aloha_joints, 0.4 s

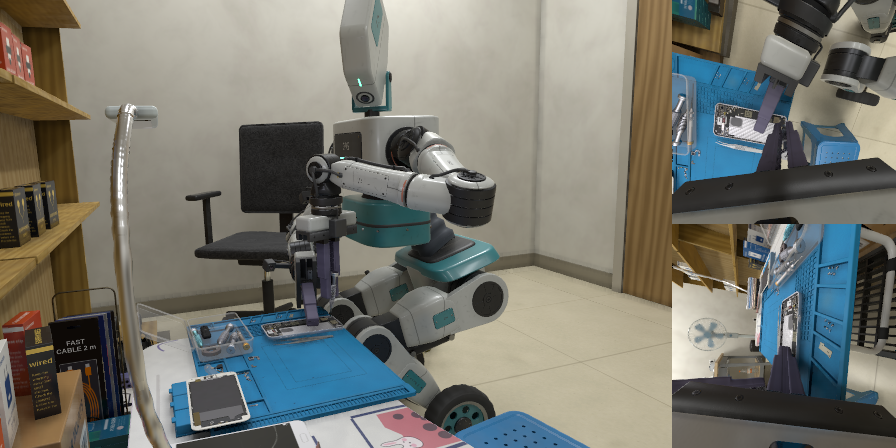R joints 34 -4 -76 82 -141 25 -97, 356 325 18, 18 92 -35, -7 -34 -94, 0. L joints 32 72 -33 135 79 -101 166, 310 305 67, 0 0 -100, -93 -37 0, 9. Torso joints 20. Camera 631 1286 373, -32 -93 -16, -94 33 -3
[0.555, 1.251, -0.570, 2.356, 1.387, -1.769, 2.893, 0.07, 0.599, -0.066, -1.324, 1.436, -2.462, 0.434, -1.690, 0.00, 0.020]

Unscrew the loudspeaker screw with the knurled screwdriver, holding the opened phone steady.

[0.561, 1.251, -0.566, 2.356, 1.394, -1.774, 2.893, 0.00, 0.600, -0.067, -1.325, 1.433, -2.461, 0.438, -1.690, 0.00, 0.020]
